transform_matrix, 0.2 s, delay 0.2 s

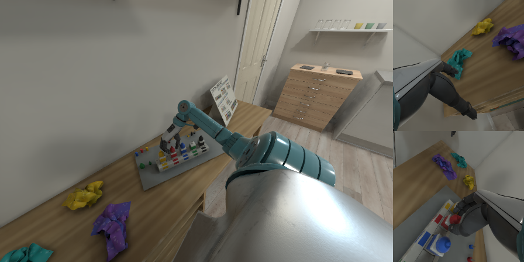R 457 -423 886, 0 -1 -100, 49 87 -1, 31, tips 15 24 124, 24 70 125, 6 69 125. L 374 179 914, -6 0 -100, -100 0 6, 96, tips 15 12 123, 21 -106 124, 4 -106 125. Base. Head -60 38. Camera 113 -75 1370, 39 -68 -61, -87 -50 0
right matrix: -0.873 0.488 -0.005 0.457 0.488 0.873 -0.007 -0.423 0.001 -0.009 -1.000 0.886; gripper: 0.031; thumb: 0.015 0.024 0.124; index: 0.024 0.070 0.125; middle: 0.006 0.069 0.125
left matrix: -0.001 -0.998 -0.061 0.374 -1.000 0.001 0.001 0.179 -0.001 0.061 -0.998 0.914; gripper: 0.096; thumb: 0.015 0.012 0.123; index: 0.021 -0.106 0.124; middle: 0.004 -0.106 0.125
base: 0.000 0.000 0.000
head: -1.048 0.662

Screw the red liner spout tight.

right matrix: -1.000 0.015 0.002 0.458 0.015 1.000 -0.004 -0.425 -0.002 -0.004 -1.000 0.888; gripper: 0.020; thumb: 0.016 0.027 0.124; index: 0.024 0.067 0.125; middle: 0.006 0.068 0.125
